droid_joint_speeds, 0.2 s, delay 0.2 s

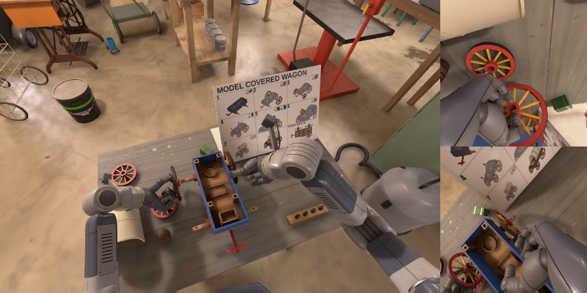R joints 14 50 -49 101 40 -100 126, 494 28 177, 9 81 -58, 48 -55 -69, 20, tips 17 23 106, 17 72 108, 6 43 75, -10 41 66, -21 39 60. L joints 58 37 -54 82 75 -86 132, 539 203 81, 54 -83 -12, 26 4 96, 9, tips 18 -30 107, 18 -63 108, 6 -45 63, -10 -43 56, -22 -42 51. Torso joints 534. Base. Camera 204 122 731, 57 -10 -81, -16 -99 2

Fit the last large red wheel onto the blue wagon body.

[0.00, 0.00, 0.00, 0.00, 0.00, 0.00, 0.00, 0.79, 0.000, 0.000, 0.000, 0.000, 0.000, 0.000, 0.000, 0.000, 0.000, 0.000, 0.000, 0.000, 0.000, 0.000, 0.000, -0.08, 0.05, 0.02, -0.08, 0.04, 0.01, -0.02, 1.00, 0.000, 0.000, 0.000, 0.000, 0.000, 0.000, 0.000, 0.000, 0.000, 0.000, 0.000, 0.000, 0.000, 0.000, 0.000, 0.000, 0.000, 0.000, 0.00]
